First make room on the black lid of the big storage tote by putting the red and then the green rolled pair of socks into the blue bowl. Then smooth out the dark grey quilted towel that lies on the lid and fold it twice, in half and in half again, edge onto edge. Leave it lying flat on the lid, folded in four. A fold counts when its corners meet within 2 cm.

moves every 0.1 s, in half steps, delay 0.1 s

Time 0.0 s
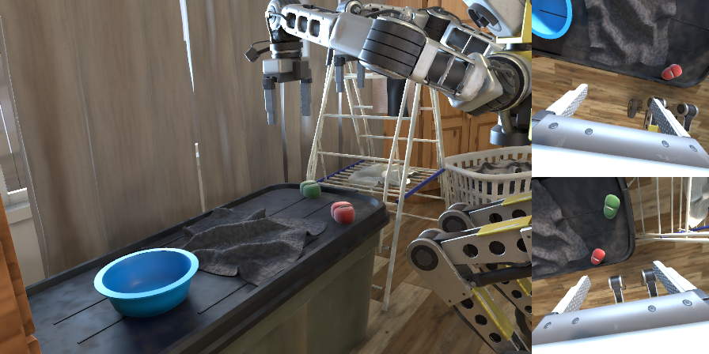C516 R561529577500600500564500577110e629486598 L511534488500600500564500577110e550499431

hold
R500506500 L500506500
R500520500e500518500 L500520500e500518500
R500536500e500536500 L500536500e500536500
R500544500e500544500 L500546500e500544500
R500546500e500544502 L500546500e500544498
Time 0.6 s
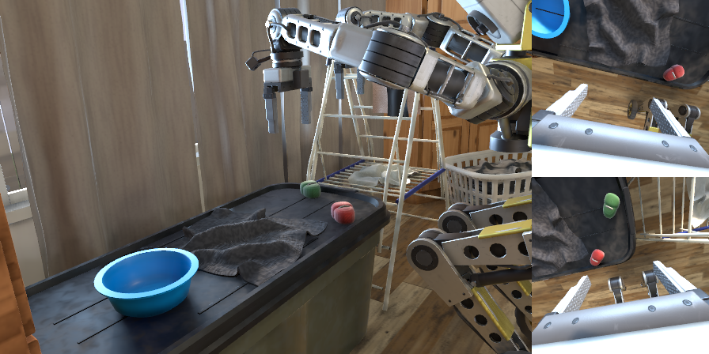C516 R561535577500600500564500577110e629490598 L511540488500600500564500577110e550504431

R500544500e500542502 L500542500e500542500
R500532500e500538498 L500532500e500538502
R500516500e500524496 L500516500e500522502
hold
hold
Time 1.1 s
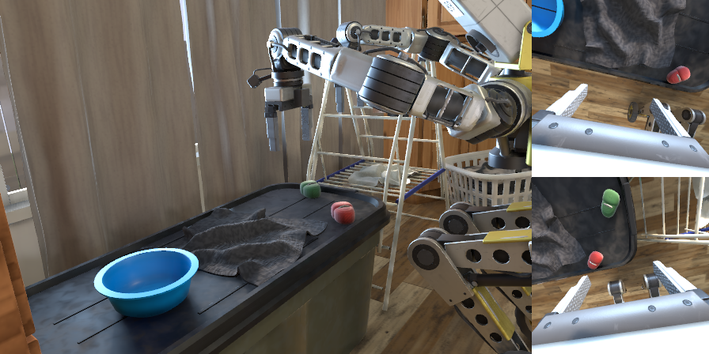C516 R561543577500600500564500577110e629501598 L511549488500600500564500577110e550514431

hold
hold
R510506499500496502492 L503516506502500502500
R524514497502492504484 L508532513505500505497e499528488
R539524493503486506500 L515554522509500511500e501546478
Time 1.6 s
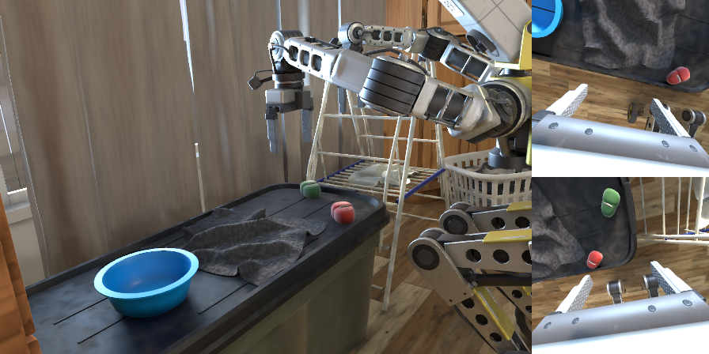C516 R563544577499600500563500578094e630500599 L512551489499600501564500577110e551514430

R551534490505480507491 L518572528514500516500e507554471
R559538491505478509500 L520584534514500518500e509552473
R565540488505476509494 L523588536516500518500e511552474
R565542488505476507500 L523588538516500518500
R563540488505476507496 L523584538516502518497
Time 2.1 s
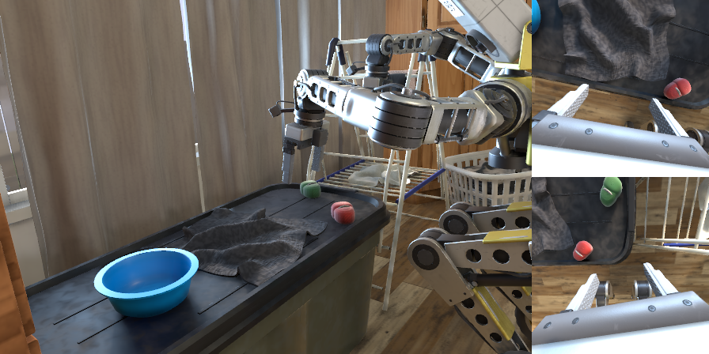C516 R578554574490599504546501589079e642501610 L517572497483598514564500577107e552528424

R557536489503478508500 L529568539514510514500
R547530490503482506497 L533552542511516511500
R537524493502484504500 L536536546509524507500
R532520494500486504497 L540524547508532503500
R530518494500488504500e522502511 L542518549506534503500e486500516
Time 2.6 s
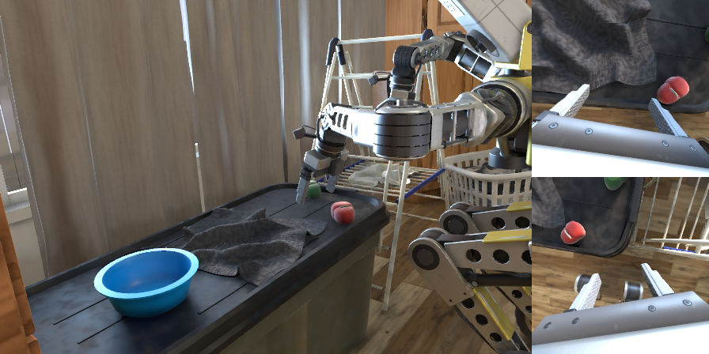C516 R591562571483598505529500596069e652504618 L526588509476593528575499566104e553532423

R527518493500490504496 L544516549506534503497e484496520
R526518495500490504500 L544516549506534503500e481494527
R526518495500488504497 L542514549506534503500e480492531
R528518495500488504500 L544516549504534501500e478486531
R528516495500488504500 L544516547506534503500
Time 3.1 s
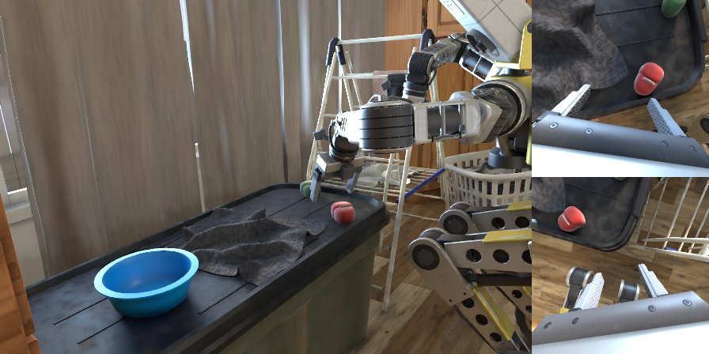C516 R599567570478597504518501598062e658505621 L538592523485591539592499538101e548531429

R528516495500488504500 L542514545506532503500
R524514495502490504500 L539514542504528501500
R518512496500494502500 L528510533504522501500
R512508497500496502497 L519506520504514501500
R506504499500498500497 L509502509502508500500
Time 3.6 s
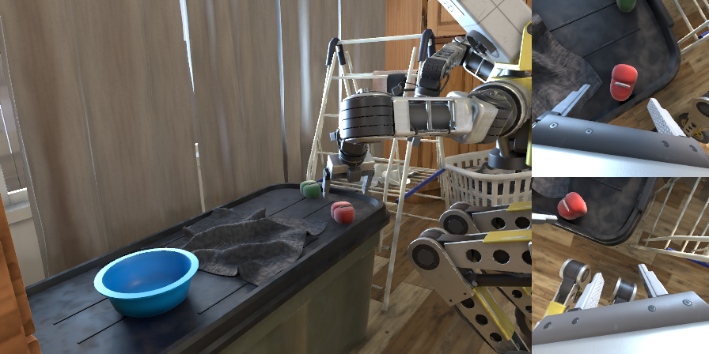C516 R605571568474597502510500600062e663508623 L548596533494588546599500513101e542529438

hold
R500500500500500500500
L500500500
hold
hold
L499512506500500500492
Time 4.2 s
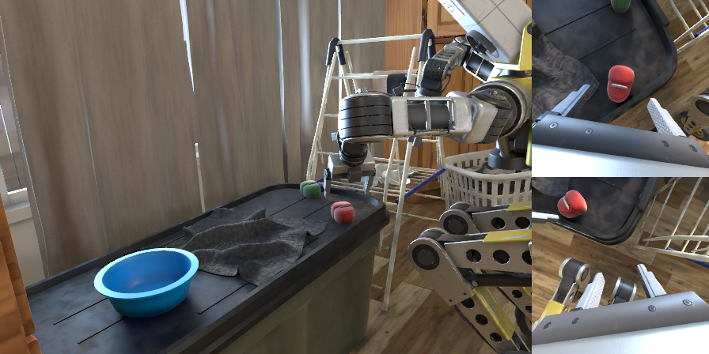C516 R605571568474597502509500600059e663508624 L549596534495588547599500511101e542529439

L498526514500500500484
L497546525
L496560533500500500497
L496566535
L496564535e481518559
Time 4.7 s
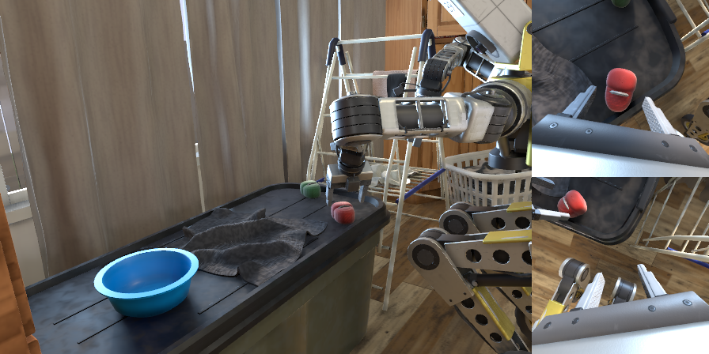C516 R605571568474597502509500600059e663508624 L548605539495588547599500511082e538531448

L497550527
L498532516
L499514506
L500502502
L500500500
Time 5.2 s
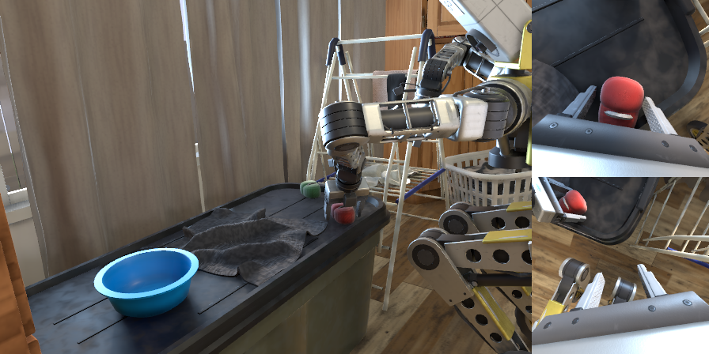C516 R605571568474597502509500600059e663508624 L548617545495588547599500511082e535535458

L500500500500500500460
L500500500500500500460
L500500500500500500460
L500500500500500500473
hold
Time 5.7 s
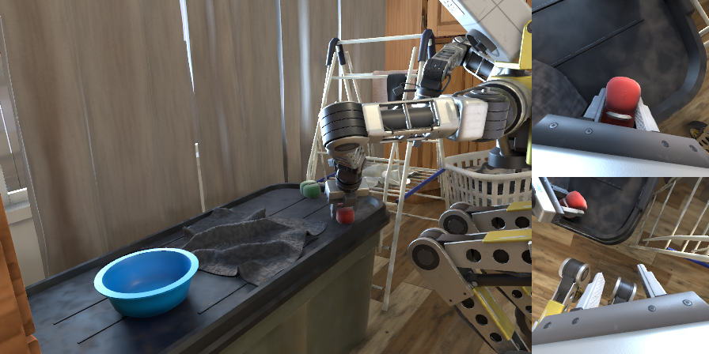C516 R605571568474597502509500600059e663508624 L548617546495588547599500511044e535535458

hold
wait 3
L500500500500500500490
hold
L500500500500500500496
L498490496
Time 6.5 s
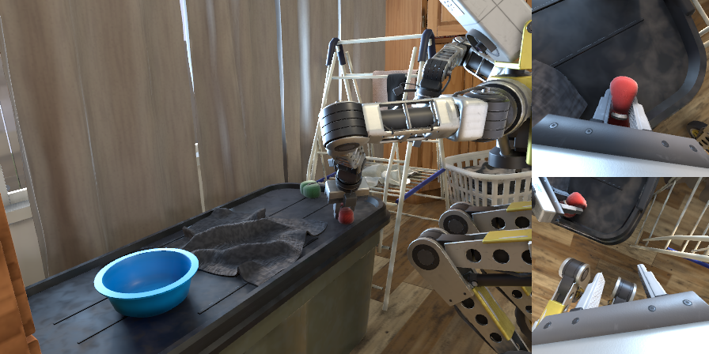C516 R605571568474597502509500600059e663508624 L548617546495588547599500511028e535535458

L495474493
L492448487
L487424479500500500492
L483412474500498500500
L478412470500496500500
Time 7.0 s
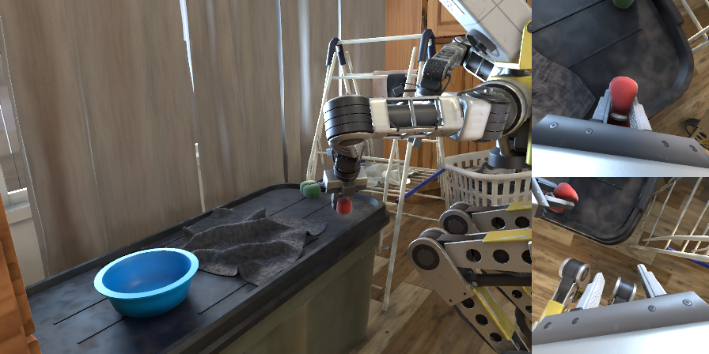C516 R605571568474597502509500600059e663508624 L546606542495588547599500511028e537530451

L465428462500492502500
L448450454500484502500e527496444
L433472444502474502505e531506444
L420486437502468504500
L413494432503466506500
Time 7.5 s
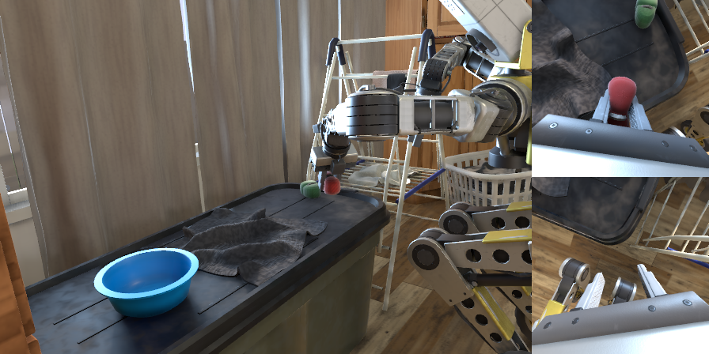C516 R606571568474597502509500600059e663508624 L534589531488588547597501524029e545528434

L413496432503466506500
L415498432502466504500
L415496432502466504500
L415494430502466504500
L415494430503466506500
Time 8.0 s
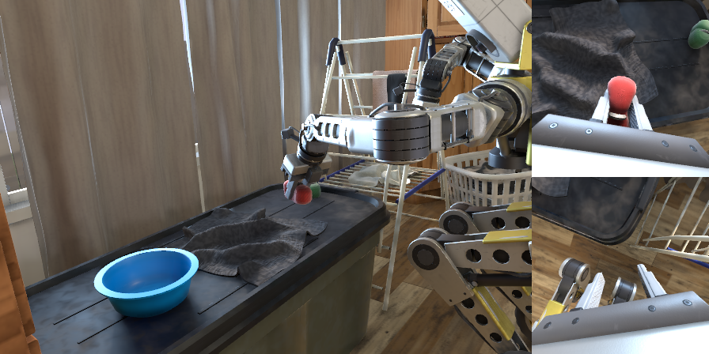C516 R605571568474597502509500600059e663508624 L510588512470586542585503553029e553535422

L415494432503466506500
L417496432502466504500
L415494430502466504500
L415494430503466506500
L417496430503466506500
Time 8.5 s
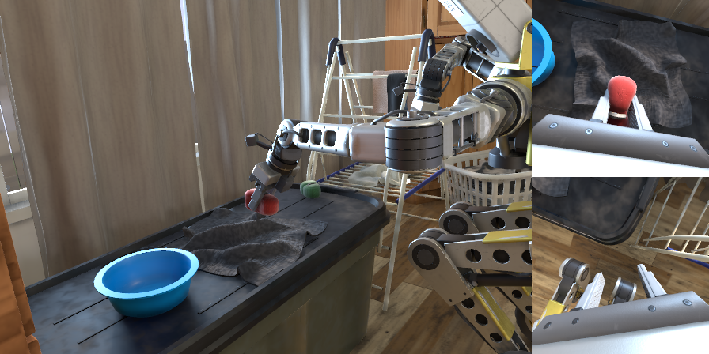C516 R605571568474597502509500600059e663508624 L486586493455583532563504578029e556537419

L417494430502466504500
L417494430502466504500
L419494429503466506500
Re500500500 L419496429503466506500e479482525
L417494430502466504500
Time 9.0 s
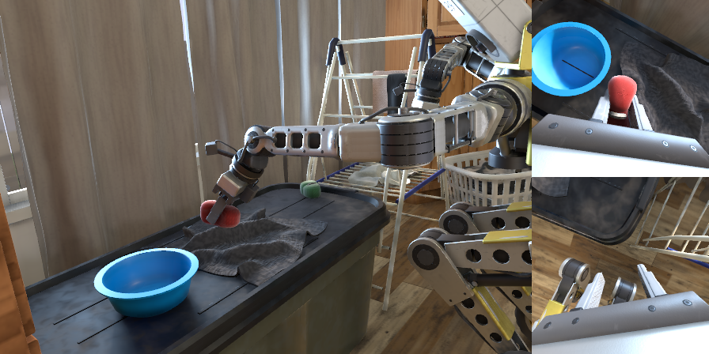C516 R605571568474597502509500600059e663508624 L463585473443580518534503594029e553535422

L417490430503466506500
L421496429502466504500
L425496435502468504500
L432496442500472504500
L441496449500476504500
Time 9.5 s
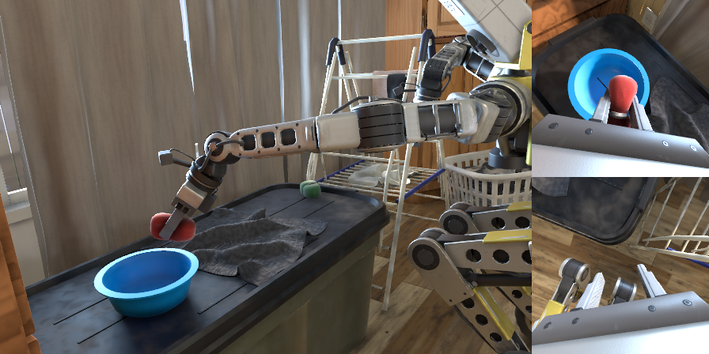C516 R605571568474597502509500600059e663508624 L441584454437578501503501600029e544531434

L455498463500482504500
L473500479500488502500
L489500493
hold
hold
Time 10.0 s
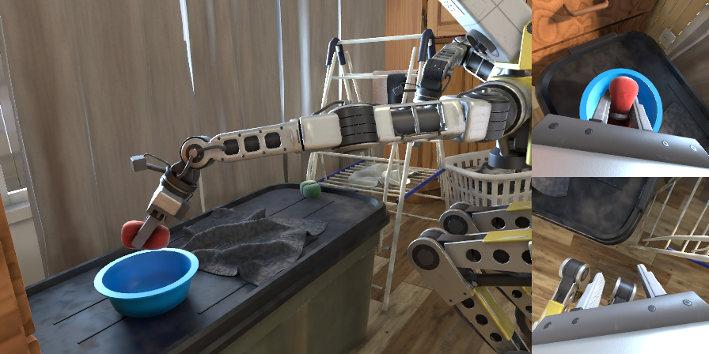C516 R605571568474597502509500600059e663508624 L430583445436577492488500599029e537534449

hold
hold
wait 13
L500510500
L502522500
L502538500
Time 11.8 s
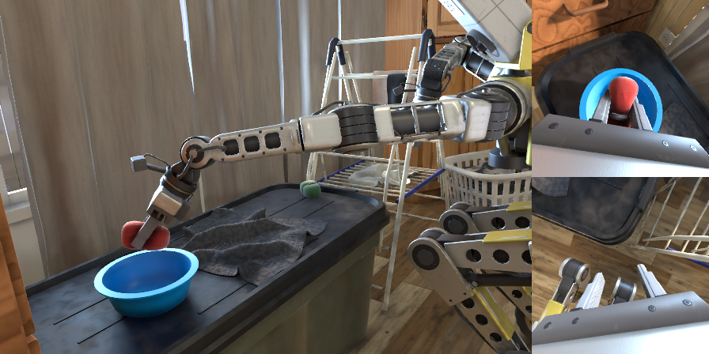C516 R605571568474597502509500600059e663508624 L431584445436577492488500599029e537535449

L504552500
L504560501
L504562501
L504560501
L504556500
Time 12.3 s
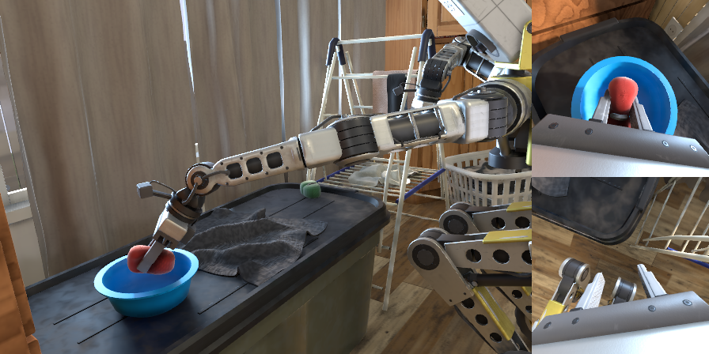C516 R605571568474597502509500600059e663508624 L431598445436577492488500599029e537541450

L502542498
L500528500500500500533
L502512500
hold
hold
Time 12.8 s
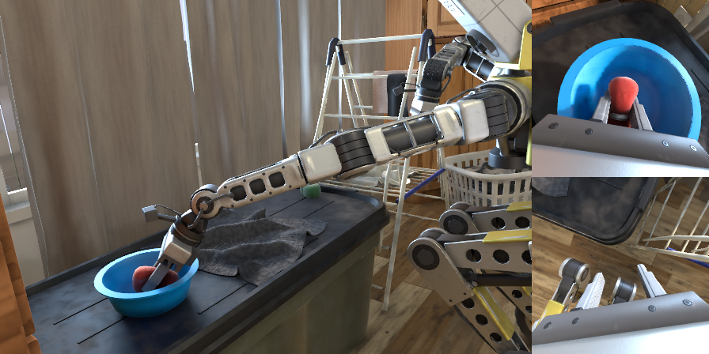C516 R605571568474597502509500600059e663508624 L432608445436577492488500599029e537548453

hold
hold
hold
hold
hold
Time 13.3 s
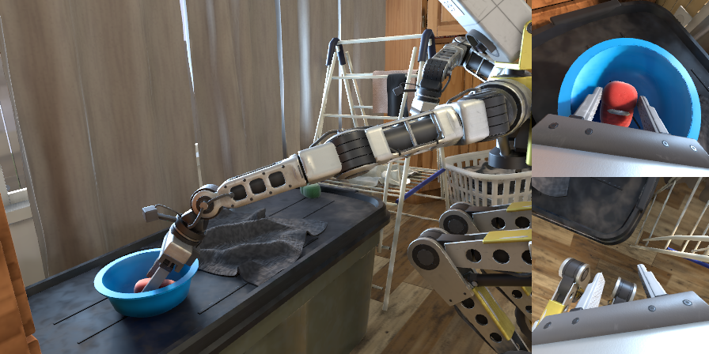C516 R605571568474597502509500600059e663508624 L432608445436577492488500599062e537548453

hold
hold
L498484500
L496466500
L496440500
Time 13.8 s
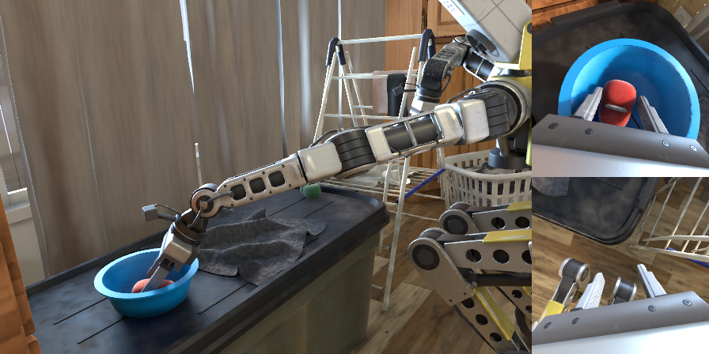C516 R605571568474597502509500600059e663508624 L432607445436577492488500599062e537547453

L498420500500500500503
Re500500500 L503414508500502500500e507446473
L508426519500506498500e511448474
L523452541500512498500e517462460
L540478564500518498504
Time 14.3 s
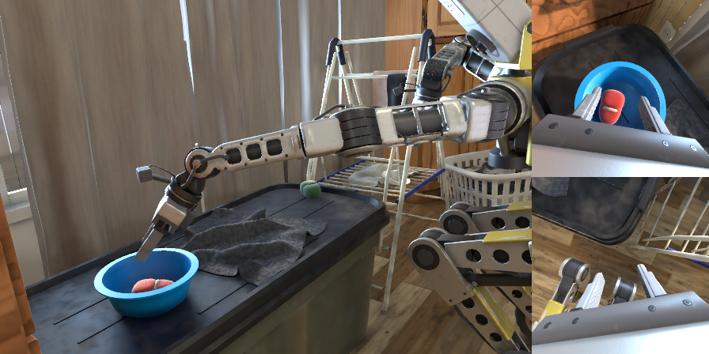C516 R605571568474597502509500600059e663508624 L432587447436577493490501600065e538534446

L550494578498520498500
L555504588498522496500
L557510590500526496500
L557508590500526496505
L557508590498524496500e505492493
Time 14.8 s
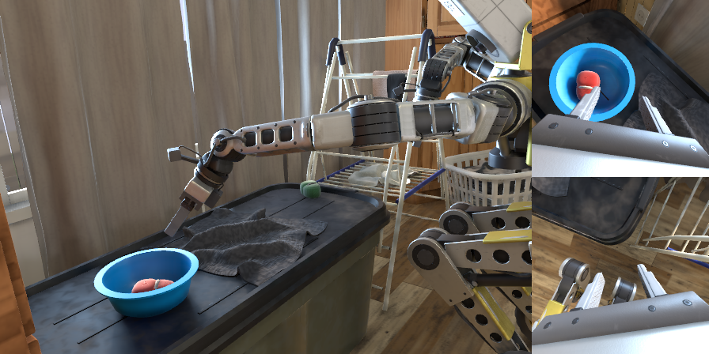C516 R605571568474597502509500600059e663508624 L446585468438578505510502599069e544531434

L558508592498524496503
L557508590500526496500
L557510588498526496500
L559510587498524496500
L559508589498524496504e490488519
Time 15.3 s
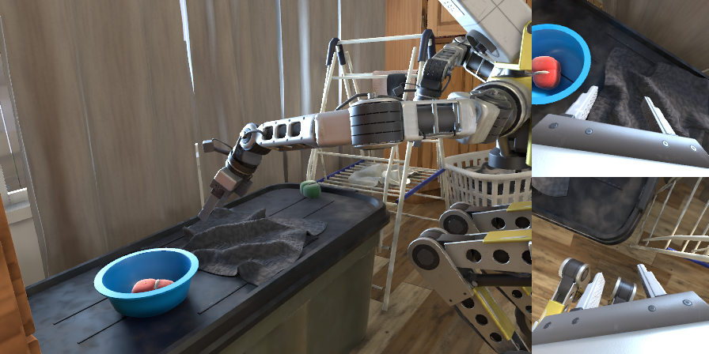C516 R605571568474597502509500600059e663508624 L462587493443580517533504594077e544530434

L557506588500524496500
L557506590500524496500
L559510587497524494500
L559508587498524496505
L559508587498524496500e483488544
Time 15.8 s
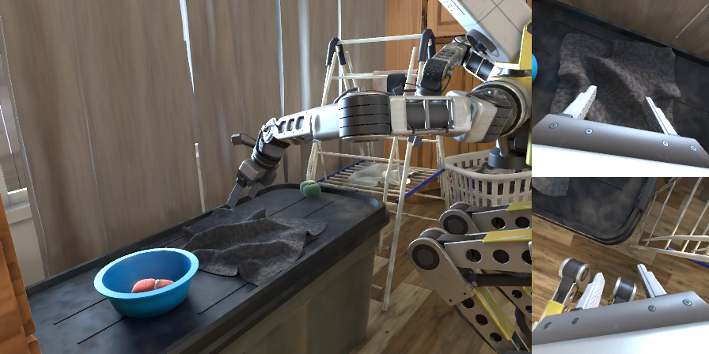C516 R605571568474597502509500600059e663508624 L479589517451583527554504584081e541528441

L559508587500524496503e484486548
L559506587500526496500e486490548
L559508585498526496500e487490554
L559508587498524496500e487492560
L559508585498524496504e490492564
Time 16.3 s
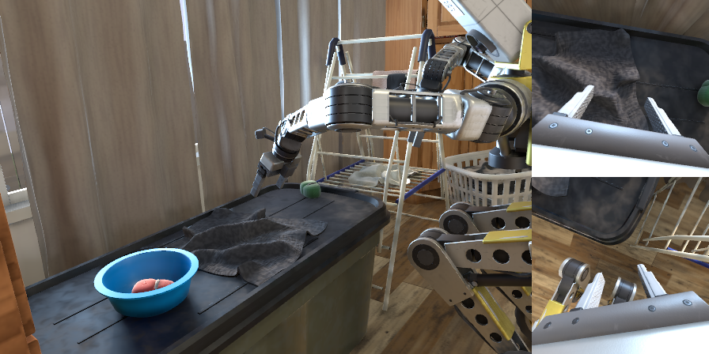C516 R605571568474597502509500600059e663508624 L495591542461585536572504569089e537525455

L559508585500524496500
L559506587500524498503
L559508585498524498500
L559506585498524496500e501502576
L561508585498524496500e506504578
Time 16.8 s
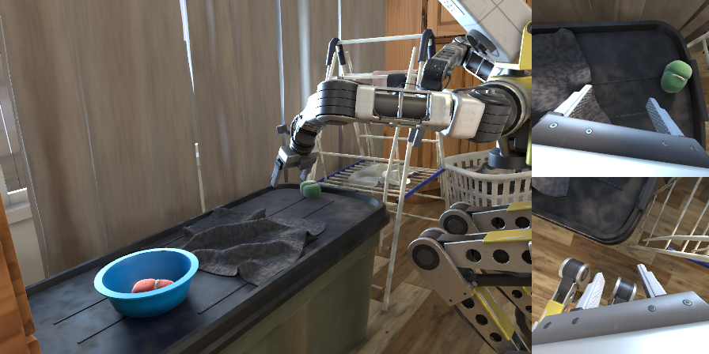C516 R605571568474597502509500600059e663508624 L512594566473587542586503550096e535525474

L561506585500524498504e509508573
L556508582500524496500e513510571
L551504574500522496500
L539504556500516498500
L524504535500510500500
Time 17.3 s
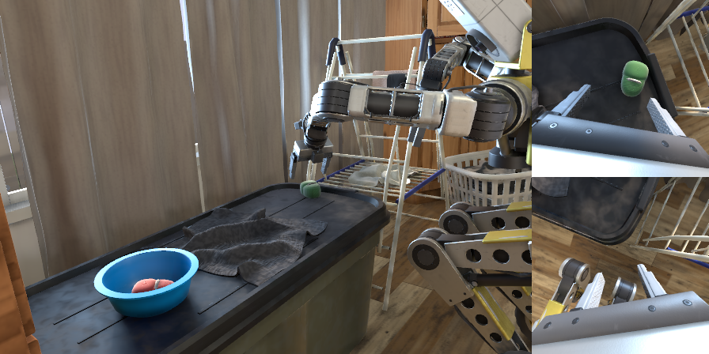C516 R605571568474597502509500600059e663508624 L528595588486588545595500530100e538527494

L512502519
hold
hold
hold
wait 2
L498498498
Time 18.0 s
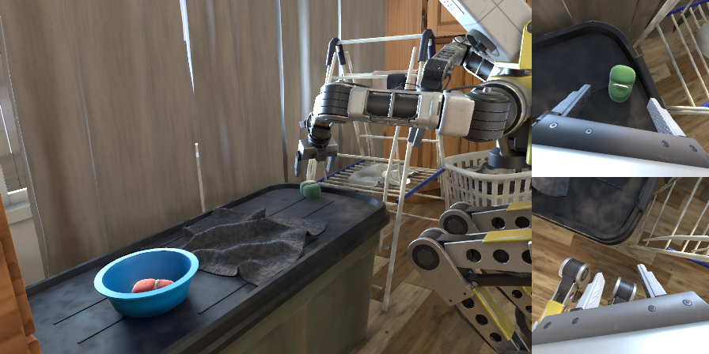C516 R605571568474597502509500600059e663508624 L532596593488588546597500526100e539528499

hold
hold
hold
L499510504500500500487
L497520510500500500477
L494536519
